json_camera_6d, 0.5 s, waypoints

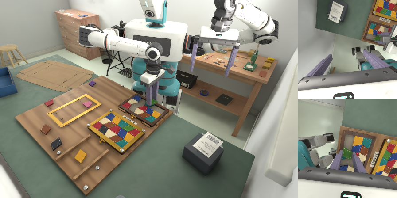R 14 7 876, -3 79 62, -59 48 -65, 38. L 251 -120 724, -2 79 61, -96 -18 21, 128. Base. Camera 602, 2 -79 -61
{"right": {"position": [0.014, 0.007, 0.876], "rotation": [0.807, 0.384, -0.449, -0.590, 0.483, -0.647], "gripper": 0.038}, "left": {"position": [0.251, -0.120, 0.724], "rotation": [-0.274, 0.583, -0.765, -0.962, -0.182, 0.205], "gripper": 0.128}, "base": [0.000, 0.000, 0.000]}

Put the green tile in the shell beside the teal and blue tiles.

{"right": {"position": [0.028, 0.026, 0.877], "rotation": [0.781, 0.399, -0.480, -0.624, 0.468, -0.626], "gripper": 0.035}, "left": {"position": [0.250, -0.120, 0.724], "rotation": [-0.274, 0.583, -0.765, -0.962, -0.183, 0.204], "gripper": 0.128}, "base": [0.000, 0.000, 0.000]}
